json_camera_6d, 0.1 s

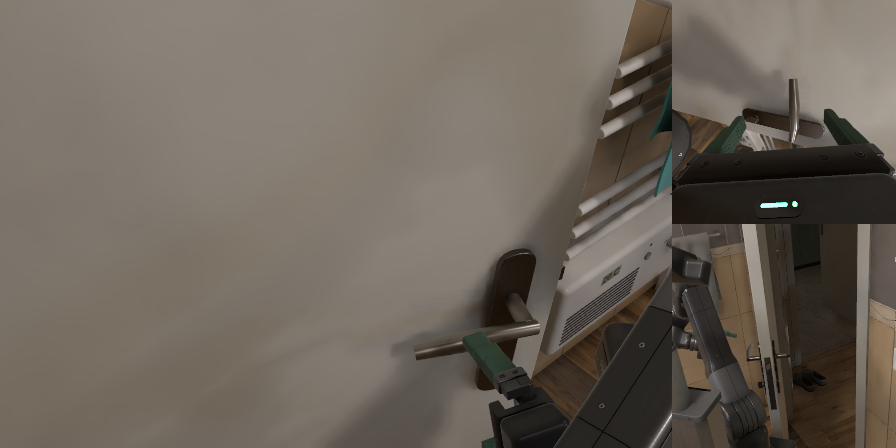R 141 163 640, -20 -33 92, -22 -90 -37, 110. Camera 1593, -1 -76 -64
{"arm": {"position": [0.141, 0.163, 0.640], "rotation": [-0.953, 0.281, -0.111, -0.224, -0.902, -0.368], "gripper": 0.110}}

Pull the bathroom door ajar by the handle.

{"done": true}
